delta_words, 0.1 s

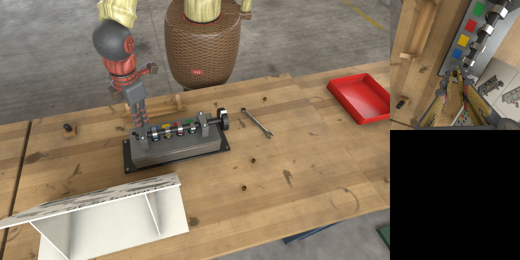R -179 553 430, -1 100 0, 67 0 -74, 11. Base. Camera 705, -1 82 58, 100 1 0

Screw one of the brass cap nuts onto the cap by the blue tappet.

R right 1 down 1 near 1 cw 32 close 11 B500500500
